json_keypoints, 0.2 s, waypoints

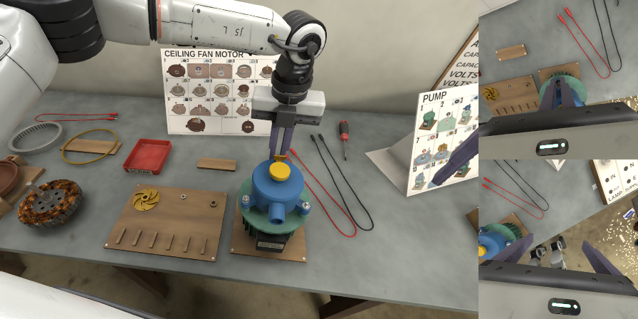R 380 -280 308, 0 0 -100, -50 -86 0, 128. L 509 25 185, 0 0 -100, 8 -100 0, 12. Base. Head 15 48. Camera 146 21 560, 65 17 -74, 26 -97 0
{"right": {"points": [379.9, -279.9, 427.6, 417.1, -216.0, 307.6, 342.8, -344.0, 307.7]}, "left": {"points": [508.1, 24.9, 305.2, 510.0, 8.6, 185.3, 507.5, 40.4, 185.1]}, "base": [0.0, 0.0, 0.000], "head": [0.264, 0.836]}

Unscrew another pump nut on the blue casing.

{"right": {"points": [380.0, -279.8, 427.7, 417.2, -215.9, 307.7, 342.8, -343.8, 307.7]}, "left": {"points": [506.0, 28.2, 305.2, 511.9, 19.6, 185.2, 501.5, 36.6, 185.2]}, "head": [0.266, 0.835]}
